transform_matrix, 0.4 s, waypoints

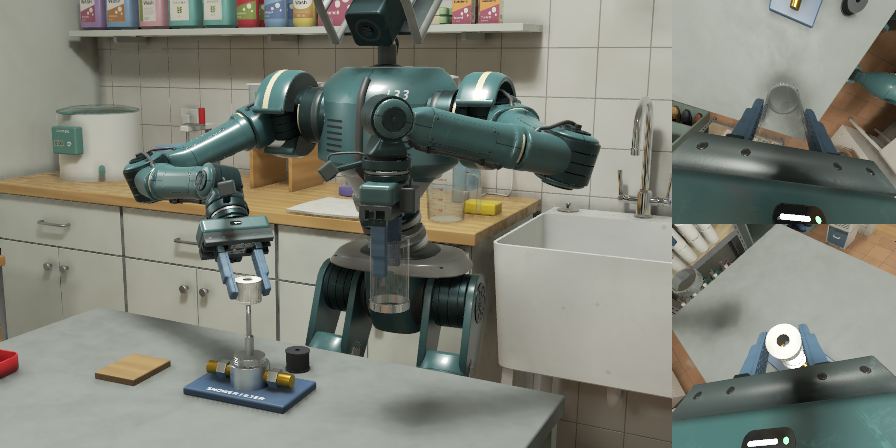R 540 -4 171, 47 57 -67, 77 -64 1, 41. L 507 209 227, -1 1 -100, -99 -12 0, 56. Base. Camera 1613 687 528, -87 -44 -20, -45 89 0
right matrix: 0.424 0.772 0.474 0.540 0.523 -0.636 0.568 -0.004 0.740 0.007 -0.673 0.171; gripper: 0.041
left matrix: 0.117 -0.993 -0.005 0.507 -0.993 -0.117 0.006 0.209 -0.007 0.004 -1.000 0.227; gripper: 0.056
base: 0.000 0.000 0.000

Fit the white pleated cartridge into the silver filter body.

right matrix: 0.424 0.772 0.473 0.540 0.523 -0.635 0.568 -0.004 0.740 0.007 -0.673 0.135; gripper: 0.037
left matrix: 0.117 -0.993 -0.005 0.507 -0.993 -0.117 0.007 0.209 -0.007 0.004 -1.000 0.227; gripper: 0.046
